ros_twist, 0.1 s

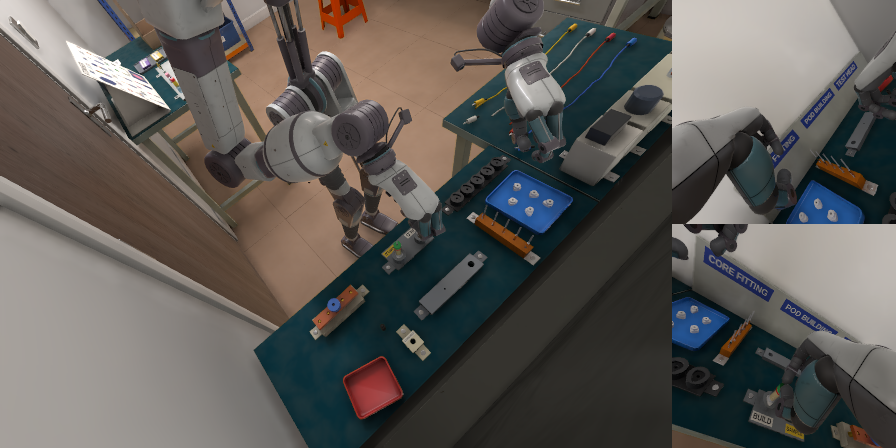R 445 -242 873, 7 -2 -100, 93 -36 8, 0, tips 24 47 132, 27 70 134, 9 54 93. L 580 -52 966, 36 -24 -90, -61 67 -43, 14, tips 24 -34 133, 26 -83 135, 9 -54 93. Camera 612 -537 1470, -47 29 -83, 78 58 -24

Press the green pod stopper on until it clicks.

right_twist: {linear: {x: 0.001, y: 0.002, z: -0.029}, angular: {x: 0.00, y: 0.00, z: 0.00}}
right_gripper: {position: 0.000}
right_thumb: {thumb_x: 0.000, thumb_y: 0.000, thumb_z: 0.000}
right_index: {index_x: 0.000, index_y: 0.000, index_z: 0.000}
right_middle: {middle_x: 0.000, middle_y: 0.000, middle_z: 0.000}
left_twist: {linear: {x: 0.000, y: 0.000, z: 0.000}, angular: {x: 0.00, y: 0.00, z: 0.00}}
left_gripper: {position: 0.014}
left_thumb: {thumb_x: 0.000, thumb_y: 0.000, thumb_z: 0.000}
left_index: {index_x: 0.000, index_y: 0.000, index_z: 0.000}
left_middle: {middle_x: 0.000, middle_y: 0.000, middle_z: 0.000}
